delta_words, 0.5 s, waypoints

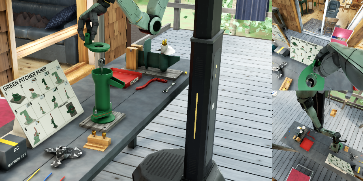R -216 562 2000, 2 88 -47, -89 24 40, 20, tips 19 39 148, 30 76 150, 8 79 150, -14 51 67. Base. Camera 1761, 0 38 92, 100 -1 0

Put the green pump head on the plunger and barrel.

R right 12 down 23 near 11 cw 4 tipright 1 close 15t506531488i499484495m499485494r500499501 B500500500
